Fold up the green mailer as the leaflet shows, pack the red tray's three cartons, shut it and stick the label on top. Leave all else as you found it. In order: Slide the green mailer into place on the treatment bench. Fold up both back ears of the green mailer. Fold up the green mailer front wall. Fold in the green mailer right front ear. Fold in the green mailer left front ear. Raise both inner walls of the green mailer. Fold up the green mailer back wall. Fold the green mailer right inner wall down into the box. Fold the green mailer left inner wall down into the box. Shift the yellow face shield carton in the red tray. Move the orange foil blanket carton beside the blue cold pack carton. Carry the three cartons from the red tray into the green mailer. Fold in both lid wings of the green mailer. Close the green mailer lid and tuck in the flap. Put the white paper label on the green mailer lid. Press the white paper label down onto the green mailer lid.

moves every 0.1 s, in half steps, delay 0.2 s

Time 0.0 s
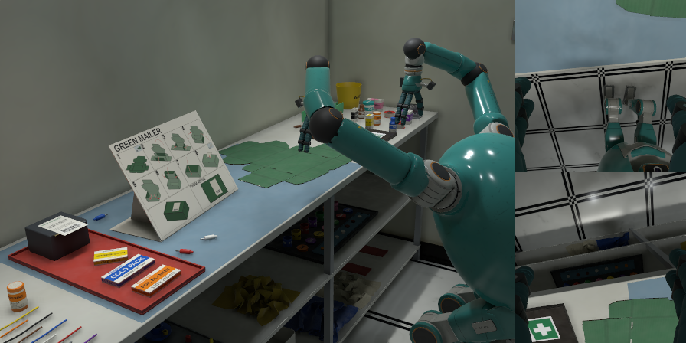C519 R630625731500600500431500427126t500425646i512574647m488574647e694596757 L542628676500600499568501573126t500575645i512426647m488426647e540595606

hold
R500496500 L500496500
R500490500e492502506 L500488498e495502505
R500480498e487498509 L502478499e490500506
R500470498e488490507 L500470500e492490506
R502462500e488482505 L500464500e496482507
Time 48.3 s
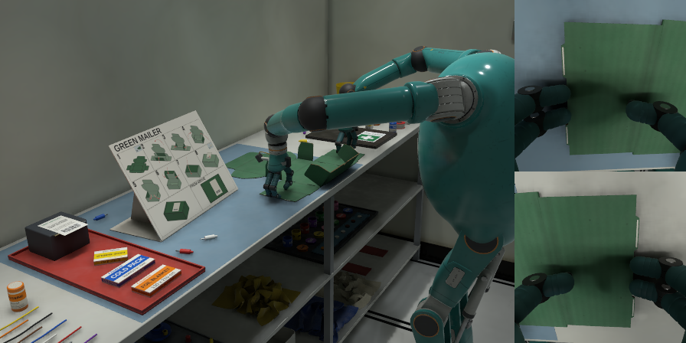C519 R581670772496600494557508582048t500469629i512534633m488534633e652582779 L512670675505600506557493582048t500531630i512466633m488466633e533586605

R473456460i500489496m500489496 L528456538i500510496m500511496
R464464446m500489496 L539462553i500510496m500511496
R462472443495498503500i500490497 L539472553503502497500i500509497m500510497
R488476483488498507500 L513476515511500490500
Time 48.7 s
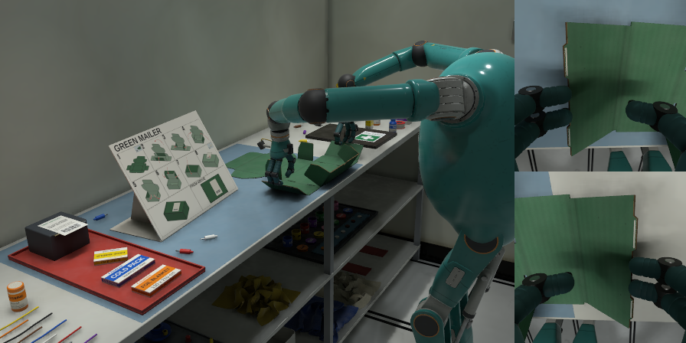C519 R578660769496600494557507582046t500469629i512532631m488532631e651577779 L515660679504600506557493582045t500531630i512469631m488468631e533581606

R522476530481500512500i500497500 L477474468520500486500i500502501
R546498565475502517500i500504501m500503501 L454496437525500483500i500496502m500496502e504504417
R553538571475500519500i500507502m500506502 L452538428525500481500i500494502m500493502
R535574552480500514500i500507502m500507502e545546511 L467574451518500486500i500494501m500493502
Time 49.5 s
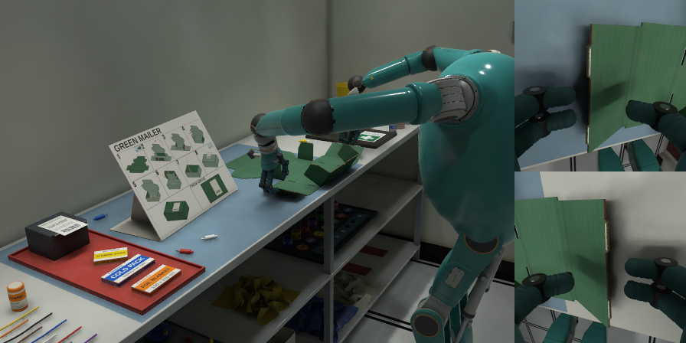C519 R583665776481594472554533577043t500469629i512529630m488529630e664585783 L510665672519594527554467577043t500531630i512471630m488471630e534587594

R472470454528500480500t500505500i500496500m500496500 L533470543470500522500t500495500i500504500m500504500
R475462461528500480500t500503500i500498500m500499500 L528462538470500522500t500497500i500501500m500501500
R473458460523500483500t500506498i500495498m500496498 L528458538478500515500t500493498i500504499m500504499
R470456456513500491500t500510496i500492497m500492497 L533456543487500509500t500490496i500508497m500508497
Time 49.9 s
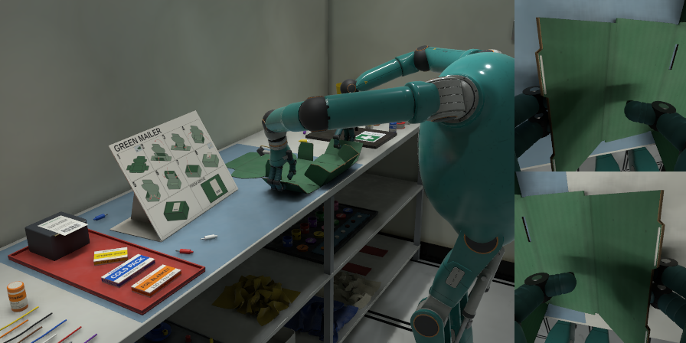C519 R576664766489598483556520580040t500471629i512528631m488528631e653581779 L517664682512598516557480580040t500529630i512472630m488472630e533585605

R465456448t500511495i500490496m500490496 L536456548t500489495i500510496m500510496
R462460443495500503500t500510496i500491496m500491496 L541462553505500495500t500491496i500510496m500510496
R459466441487500509500t500504499i500494498m500494498 L543468560513500489500t500496498i500506498m500506498
R459480441480500514500t500503501i500495500m500495500 L542480557518500486500t500496500i500506500m500506500
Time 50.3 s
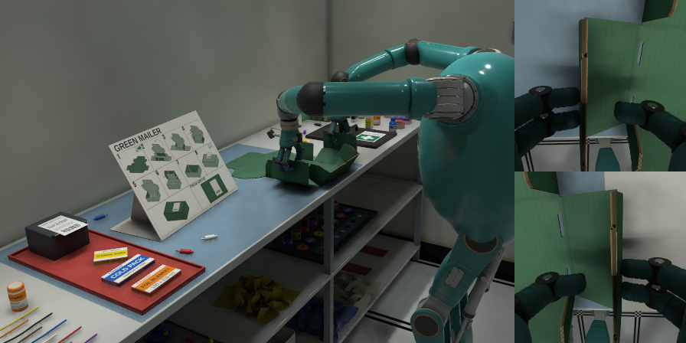C519 R570655757496600494557507582024t500481626i512522628m488523628e643575774 L523655690504600505557494582024t500519626i512477628m488477628e534578616

R460492443475500517500t500501502m500497502 L540492555523500483500t500498501i500503501m500503501
R464504446473500518500t500504499i500497502 L538504555528500480500t500496499i500504501m500504501
R466514453473500518500t500505497i500498501e501532504 L534516547526500479500i500502501m500502501
R482518473481500512500t500504497i500500501m500500501e503522505 L519518525517500488500t500496497i500500501m500500501
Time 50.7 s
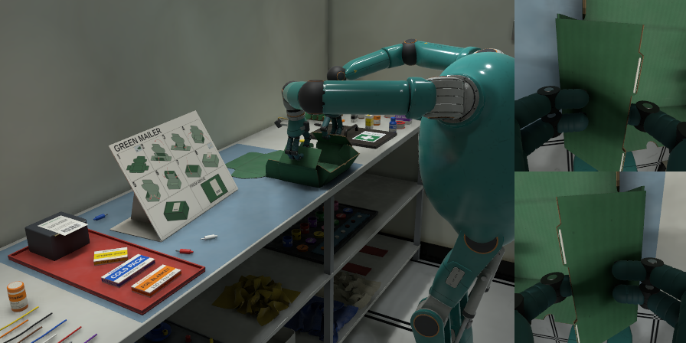C519 R561649744487597482556522580018t500482628i512517626m488518626e639576772 L532649703513598518556478580017t500517628i512483626m488483626e534579620

R499514498493500504500t500502497i500503501m500503501e507512506 L501514502t500498498i500497502m500497502
R514504518504500501500t500501498i500505502m500505502 L486502482499500504500t500499498i500495503m500495503
R523494530511500498500t500500498i500506503m500506503 L479494468496500509500t500500498i500494503m500493503
R522478528514500501500t500498499i500507503m500507503 L480478471497498514500t500502499i500492503m500492503e496466474
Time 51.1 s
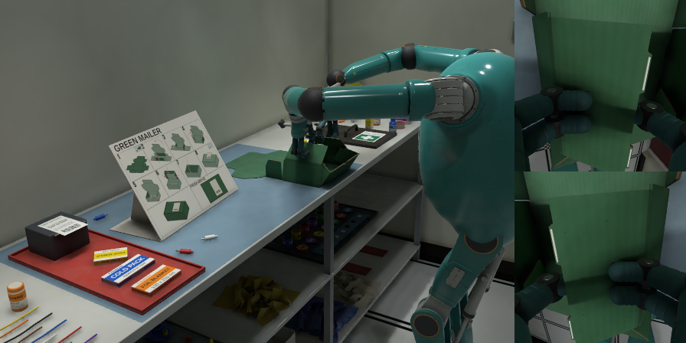C519 R556649737479593470553536576018t500479630i512515624m488515624e639579772 L537649710521593530554464576018t500520630i512485624m488485624e534584620

R513456515517500508500t500491501i500512504m500512504 L488456483500498518500t500509501i500488504m500488504
R508424508521502515500i500508503m500513504 L494424490506500524500m500487505
R505410503520502517500i500505503m500512505 L500410492510500527500i500495502m500488504
R504440499514500512500m500505503 L499440496508498518500t500503501i500498502m500495502
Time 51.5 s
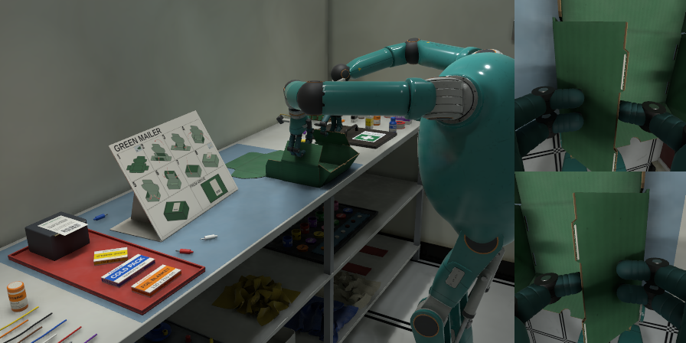C519 R560644742477595480552529580029t500477629i512523627m488523627e644573775 L533644705511595528557471577029t500523629i512477627m488477627e533577615

R502482500i500501501m500499500 L498482500t500501500m500502500
Rm500495499 Lt500501500m500504500
hold
Lm500502500
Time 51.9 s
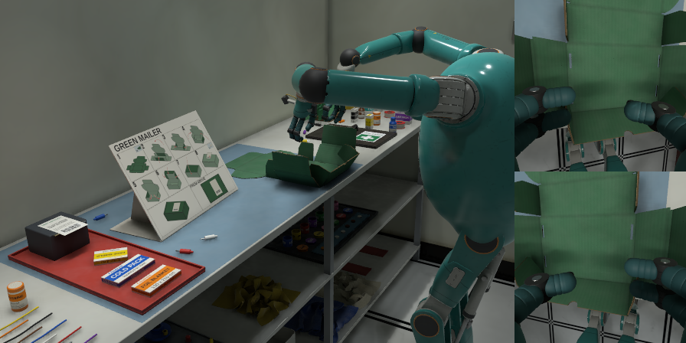C519 R561631743469594490551525582043t500470630i512528630m488533631e648565776 L533631704498594533560475576044t500530630i512471630m488467631e534569611

Rm500499500
hold
R500502500
L500502500
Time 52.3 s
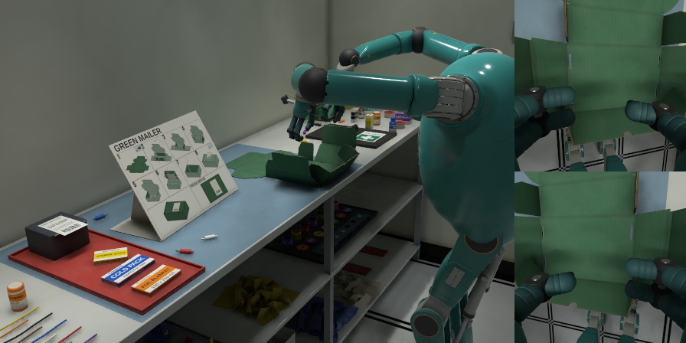C519 R560631743469594490550525582041t500470630i512529630m488529631e648565776 L533631704498594533560475576042t500530630i512471631m488470631e534569611

hold
hold
R501506463t500497500i500503500m500503500 L454520518484498506500t500491500i500508500m500509500
R502512426 L413540536468494513500t500498499i500502499m500502499
R500520416t500497500i500503500 L412550540468494513500t500493497i500506498m500506498
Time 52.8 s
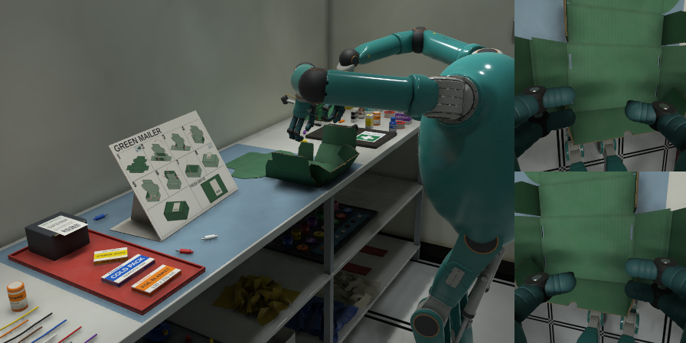C519 R560631743469594490551525582041t500470630i512529630m488529631e648565776 L533631704498595533560475576042t500530630i512471631m488471631e534569611

R501522420e462496478 L426550533475496510500t500498500i500505500m500505500
R501526420501494502500e464500479 L449556523481498504500i500504501m500504501
R500530424502482509500e469512482 L467558517488498497500t500499501i500504501m500504501
R502544426505458520500 L481556512493498494500t500497500
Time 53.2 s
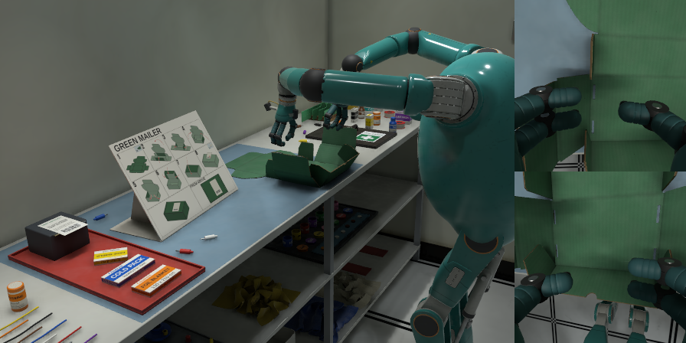C519 R561635726469595490551525582047t500467630i512532630m488532631e641564772 L515641711490599512558496581029t500524628i512477629m488477630e537573632

R502556426508432533500 L489548510497500495500t500500499i500501500
R501560430510418542500 L495528505t500496498i500504498m500504498
R501556438512414544500e504550507 L498508501t500498500i500501500m500501500
R501544453509428537500e503534503 Lt500498500i500502499m500502499
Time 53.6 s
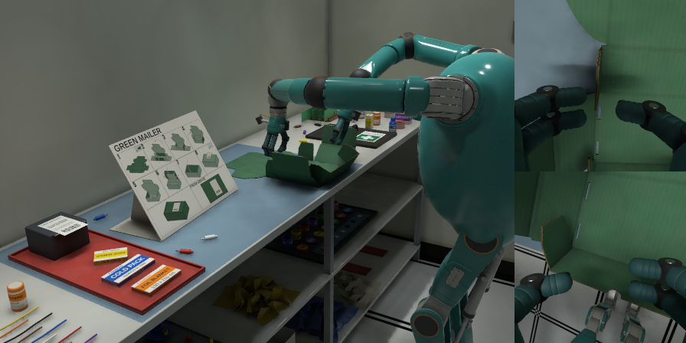C519 R560644709459590483519527594048t500467630i512532630m488532631e636570770 L510652714493600505557500582024t500522629i512481630m488481631e541581642

R501532469506450526500 Lt500500501i500499501m500498501
R499516485503474513500 Lt500500501
R500506498501492504500
hold
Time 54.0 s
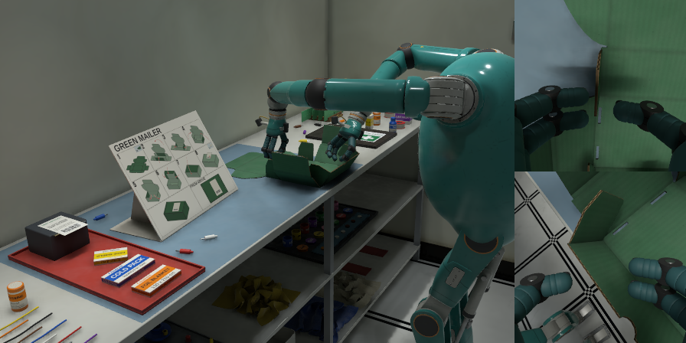C519 R560653698451579464462518591048t500467630i512532630m488532631e636579770 L509653714493600505558500582020t500520629i512482630m488482630e541582643

Li500499500
hold
hold
hold
hold
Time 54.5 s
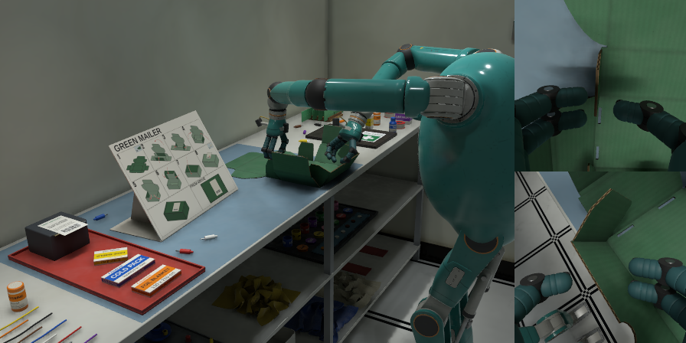C519 R561654698451578462458516589048t500467630i512532630m488532631e637579771 L509653714493600505558500582022t500520630i512481630m488481631e541582643

R498500501
hold
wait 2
R498520501 L498518501498500500500t500499500i500501500m500501500
R495538505 L493534502t500496498i500503499m500504499
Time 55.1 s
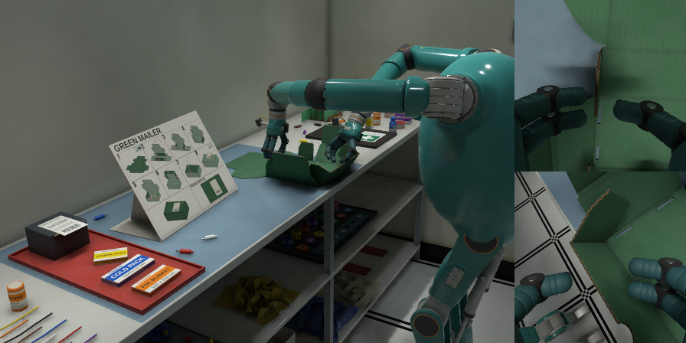C519 R560654698450578462458516589048t500467630i512532630m488532631e636579770 L509653714493600505558500582022t500520630i512481630m488481631e541582643

R492544508 L495546503t500495500i500505500m500505500
R487538511500502500500 L495542503m500505500
R487536509 L498540501t500500501i500501500m500501500
R487532509 L498534500t500496497i500504498m500505498
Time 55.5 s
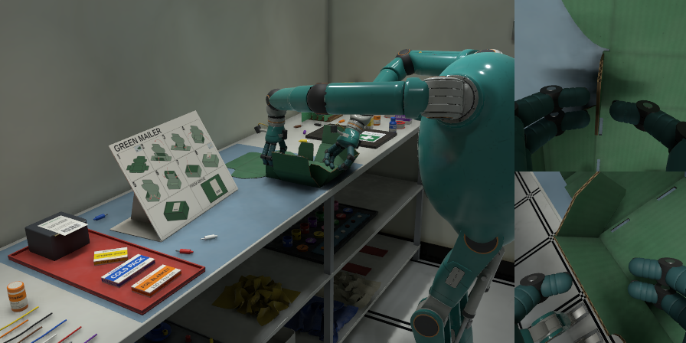C519 R559661699451578462458517589048t500467630i512532630m488532631e636584770 L508661714493600504558500582015t500516629i512484630m488485630e543586645

R490520506 L500520500t500499500i500502500m500501500
Lt500497498i500503499m500503499
Lt500500501i500500501m500499501
L500500500t500498499i500502499m500502499
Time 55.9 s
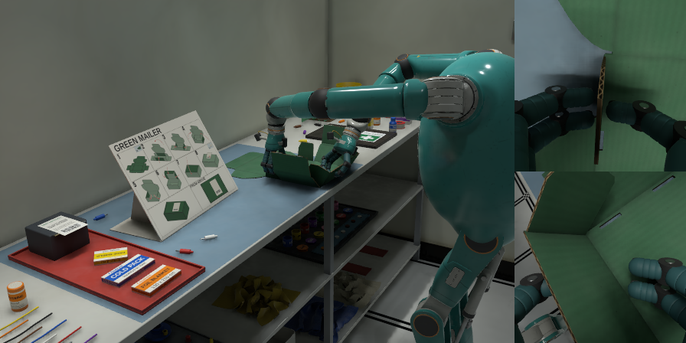C519 R556667701451579463459517590048t500467630i512532630m488532631e635588769 L508666714493600504558500582009t500514628i512487630m488488630e544590647

Lt500499502i500502501m500502501
Lt500496501i500504501m500504501
Li500504501m500504501
Lt500496500i500505500m500505500
Lt500496500i500505500m500505500
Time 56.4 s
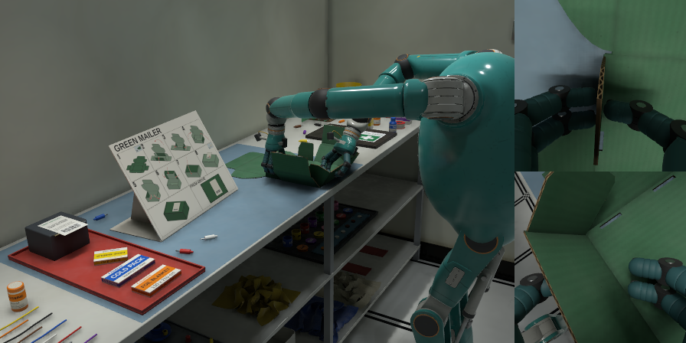C519 R557667701450578463459517590048t500467630i512532630m488532631e635588769 L508667714493600504558500582004t500511629i512490631m488490631e544590647

Lt500496498i500503498m500504498
Lt500491493i500507495m500508494
Lt500485488i500512491m500512491
hold
Lt500485489i500513493m500513492
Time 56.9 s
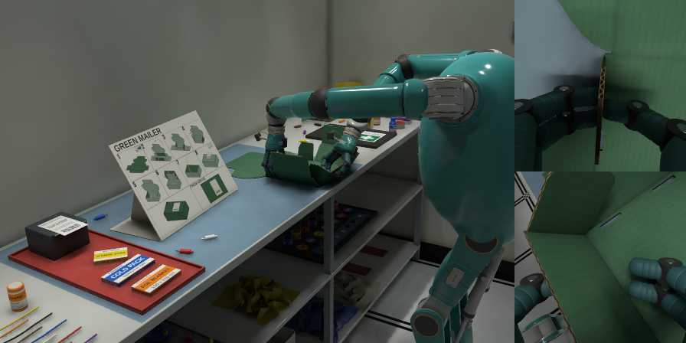C519 R557667701450578463459517590048t500467630i512532630m488532631e635588769 L508666714493600504558500582000t500509629i512493630m488493631e544590647

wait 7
L500498500
hold
hold
hold
R490494508e492484498 L503496497509498513500
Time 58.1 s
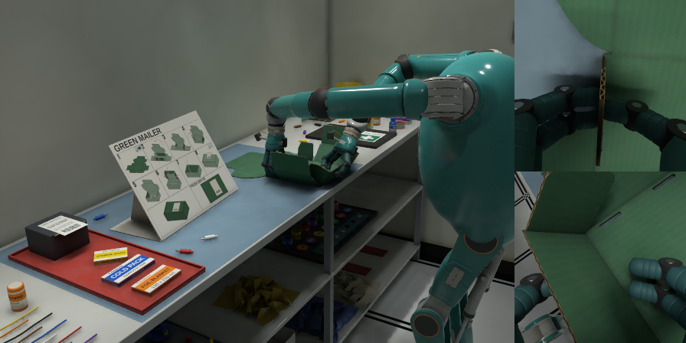C519 R557667701450578463459517590048t500467630i512532630m488532631e635588769 L508666714493600504558500582000t500508629i512493630m488493630e544590647

R480488516e489476495 L508492494517498525500
R475486517e489476493 L511490490521500532500
R475488517 L515490489526500537500
R478492515 L519494488527500540500
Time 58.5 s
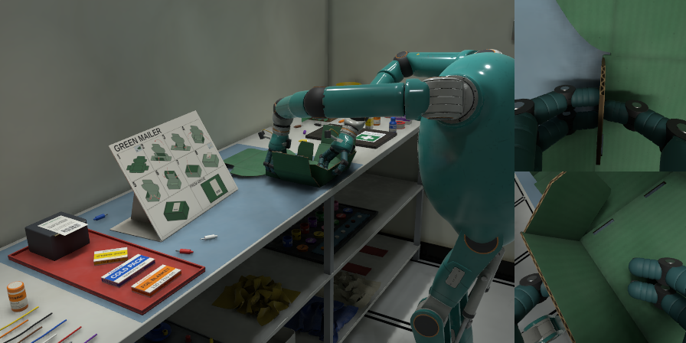C519 R554665703451579463459517590048t500466630i512532630m488532631e633585768 L509665714481597512557501582000t500508629i512493631m488493630e540587639

R482494514 L522498487527500540500
R485494511t500502499 L524498485526500535500
R488496507t500504499 L527502484523500530500
Rt500506499 L530506485517500523500i500513490
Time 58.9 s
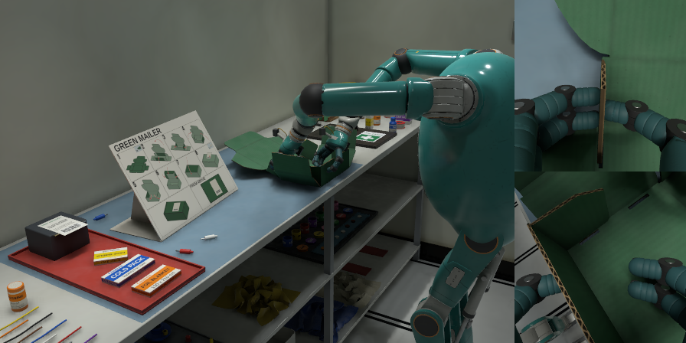C519 R550664705451579462458517589051t500463630i512532630m488532631e632582767 L511664711454584530557501582000t500508629i512494631m488493630e536583627

L530510485511500515500
R495498505t500508498 L530516485506502508500
Rt500509498 L529522484503502503500
R497500503t500509498 L529528484501500502500
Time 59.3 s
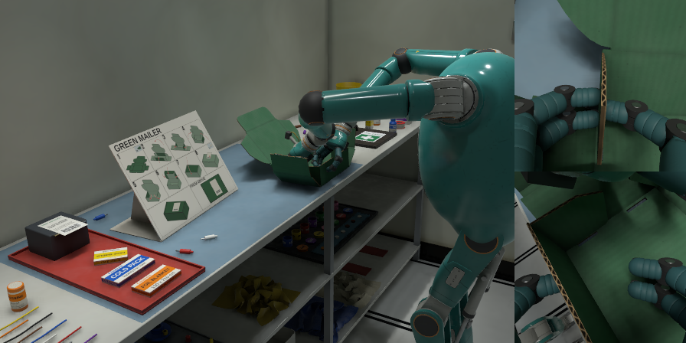C519 R550664705451579462458517589052t500463630i512532630m488532631e631582767 L516664709442571540557500582000t500508629i512493630m488493631e535587621

R498502501t500509498 L526532486501500502500i500513493
R497500503 L521530489501500502500
L515526491501502504500
Rt500506499 L509522496
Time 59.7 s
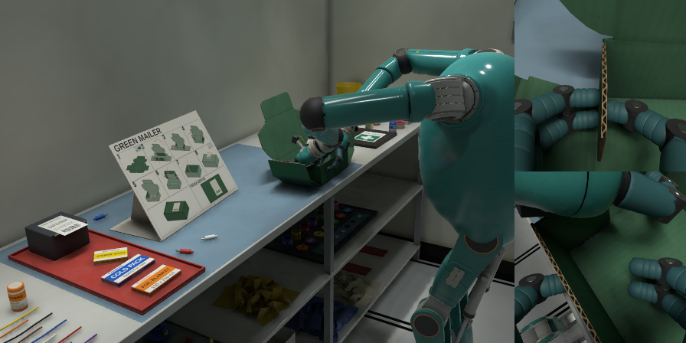C519 R551664705451579462458517589048t500467629i512532630m488532631e632582767 L520666706439567543557499582000t500508629i512493629m488493631e535590619

hold
Rt500505500
Rt500504500 Li500513495m500514490
hold
Rt500503500
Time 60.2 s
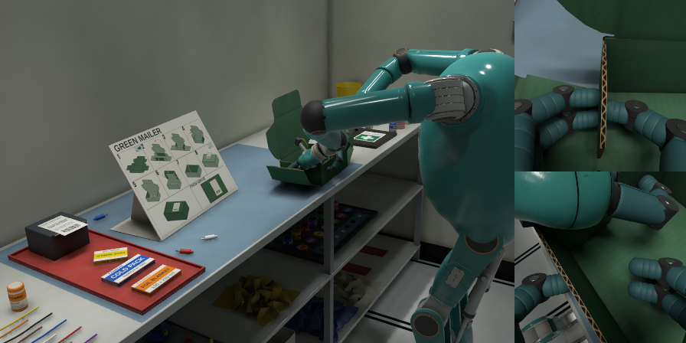C519 R551664705451579462458517589046t500468630i512532630m488532631e632582767 L521667706438565544557500582000t500508629i512493629m488493631e535593619

hold
Rt500503500 L507518498497500497500
Rt500503500 L509522496495500495500
Rt500503500 L510524494
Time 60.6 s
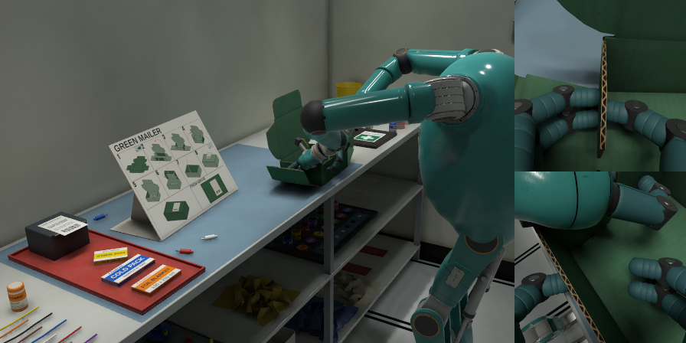C519 R551664705451579462458517589047t500468630i512532630m488532631e632582767 L521667706438565544557500582000t500508629i512493629m488493631e535593619

Rt500503500 L509522496495500495500e501500506
L507520496m500515489
hold
hold
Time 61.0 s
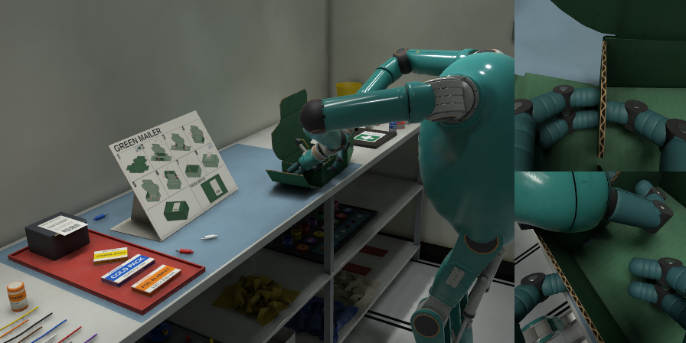C519 R551664705451579462458517589048t500467631i512532630m488532631e632582767 L521668705439567543557500582000t500508629i512493630m488493632e535592619

Rt500503500 L507518498500500502500
L507518498501500504500
hold
hold
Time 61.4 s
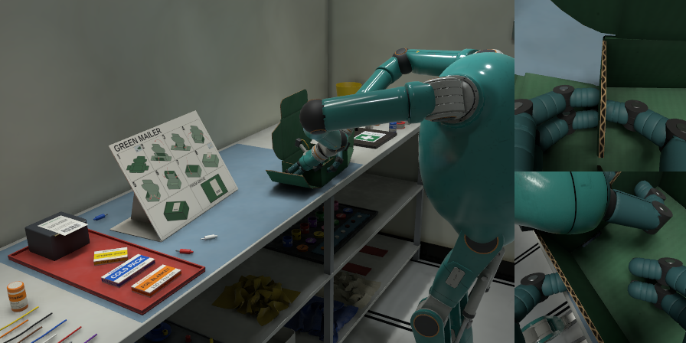C519 R551664705451579462458517589048t500466632i512532630m488532631e632582767 L521668705438566543557500582000t500508629i512493630m488493632e535592619

Li500513492m500514490
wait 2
R504496499 L505518497
R515490496
R518476502 L502518499
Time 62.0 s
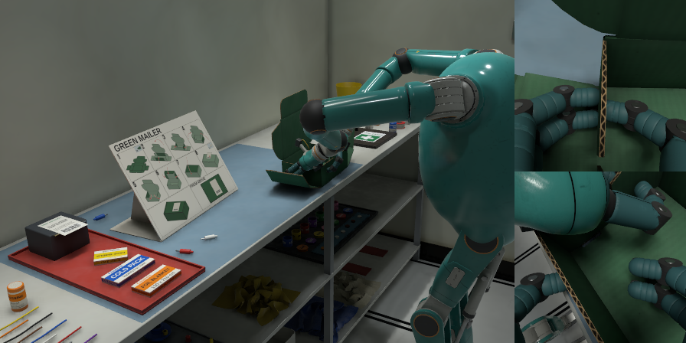C519 R551664705451579462458517589048t500466632i512532630m488532631e632582767 L521668705438566543557500582000t500508629i512493630m488493632e535592619

R514458512500500500500t500499498
R509438523t500498498
R510424533500502498500t500501498i500496500m500496500e531438516 L500518498
R519424558495520488500t500501500i500498500m500498500e545434519
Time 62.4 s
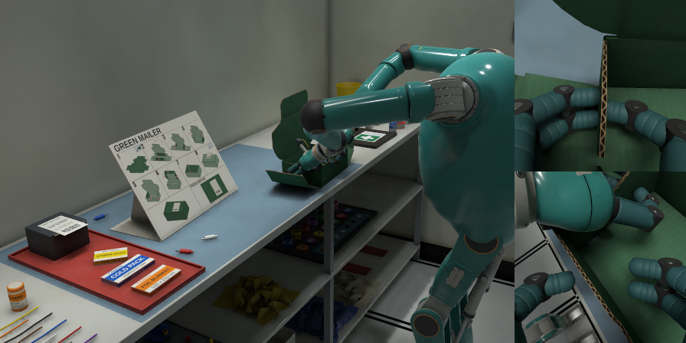C519 R554657706450578463459516590046t500469630i512532630m488532631e635579770 L521668705438566543557500582000t500508628i512493630m488493632e535592619

R529434583490538475500t500508497i500492498m500492498
R536446607486556466500t500503500i500499500m500498500
R538454624484566465500t500507498i500496499m500496499
R527470624486558480500t500502501i500496501m500496501
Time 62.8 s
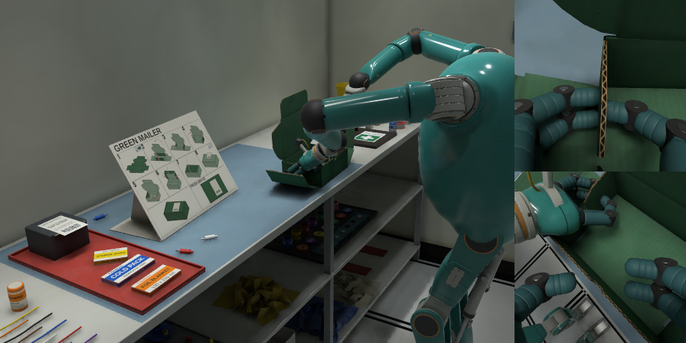C519 R559641721453583469480525595037t500472628i512527630m488527630e645566774 L521668705438566543557500582000t500508628i512493630m488493631e535592619

R517484617492544498500t500502501e561488519
R506494611501536515500t500501501i500496501m500496501
R501498605506530526500t500502500i500496500m500496500
R508502601504518526500t500503500i500497500
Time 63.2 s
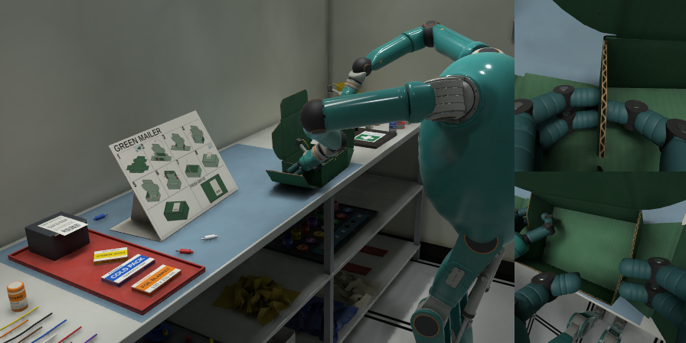C519 R565635748451585481522533592030t500476629i512523630m488523630e659560779 L521668705438566543557500582000t500508628i512493630m488493631e535592619

R518510593499506520500t500502499i500498499m500498499
R523528576494490517500t500504498i500496498m500496498e555558518
R521550557490480514500t500500501i500501500m500501500e550590516
R517568539493482511500t500493501i500508501m500508501e531594510
